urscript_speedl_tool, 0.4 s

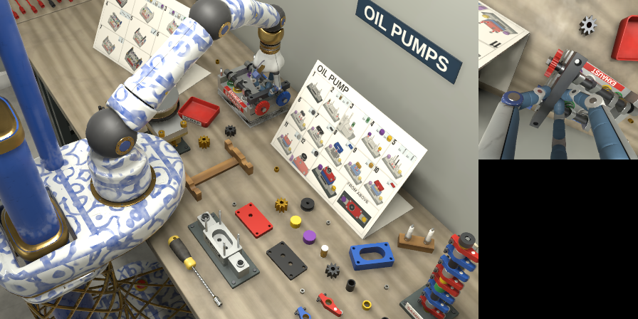R 92 1118 1295, -1 100 -2, -56 1 83, 14, tips 0 -22 146, 9 8 146, -9 7 146. Base. Camera 1236, 0 74 67, 100 -1 0

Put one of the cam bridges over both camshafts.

speedl(in_tool([-0.001, 0.001, 0.037, 0.00, 0.00, 0.00]), a=5)
rq_move(254)
set_thumb([0.000, 0.000, 0.000])
set_index([0.000, 0.000, 0.000])
set_middle([0.000, 0.000, 0.000])
set_base([0.000, 0.000, 0.000])
